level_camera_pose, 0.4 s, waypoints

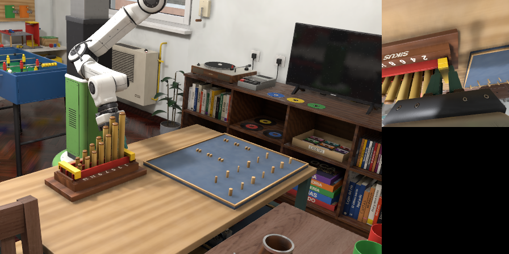R -195 577 1354, 38 86 -34, 67 1 75, 19. Base. Camera 658, 3 33 94, 100 -8 0
R451644588538586466567501575019 B500500500

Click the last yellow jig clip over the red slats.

R451643589537587466567500575000
